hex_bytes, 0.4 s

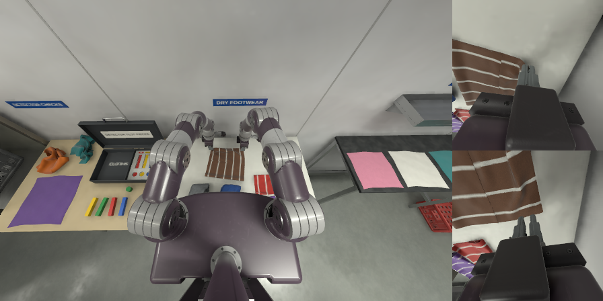R 111 865 513, 0 100 -2, 4 2 100, 12. L -104 869 521, -1 100 -5, 5 5 100, 2. Base. Head 0 60. Camera 1781, 0 87 50, 100 0 0

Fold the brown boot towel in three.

85990C8C07E881774B9E0803840866800800800F4D800800800800800
